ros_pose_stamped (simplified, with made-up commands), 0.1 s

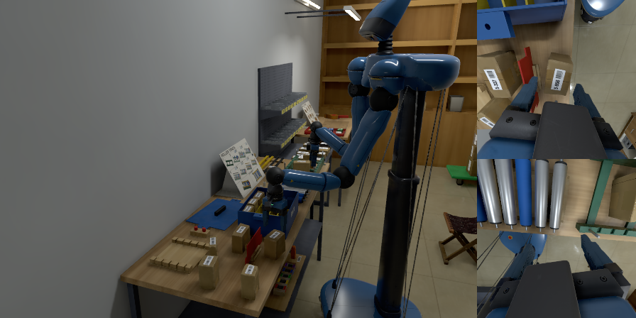R 285 -402 1018, 6 -5 -100, 0 -100 5, 94. L 530 389 986, 0 -1 -100, -87 49 0, 73. Base. Camera 548 1733 1700, 9 -95 -30, -100 -9 -2
right_pose: {position: {x: 0.2852, y: -0.4021, z: 1.0175}, orientation: {x: 0.999, y: 0.002, z: 0.028, w: 0.026}}
right_gripper: {position: 0.0940}
left_pose: {position: {x: 0.5305, y: 0.3890, z: 0.9858}, orientation: {x: 0.506, y: -0.862, z: 0.003, w: 0.001}}
left_gripper: {position: 0.0732}
base: {forward: 0.0000, left: 0.0000, turn_left: 0.000}

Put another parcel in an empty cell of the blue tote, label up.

right_pose: {position: {x: 0.2853, y: -0.4028, z: 1.0172}, orientation: {x: 0.999, y: 0.002, z: 0.028, w: 0.026}}
left_pose: {position: {x: 0.5298, y: 0.3934, z: 0.9817}, orientation: {x: 0.502, y: -0.865, z: 0.002, w: 0.001}}
base: {forward: 0.0000, left: 0.0001, turn_left: 0.000}
